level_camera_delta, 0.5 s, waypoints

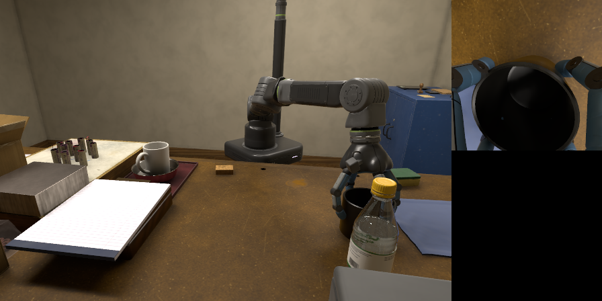R 307 343 542, 6 97 -25, -10 25 96, 102, tips 0 -61 147, 55 0 147, 0 57 147, -54 0 147. Camera 404, 0 34 94, 100 1 0

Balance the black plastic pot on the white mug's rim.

R498460502500500500483t500516499i473500495m500471495r527501495
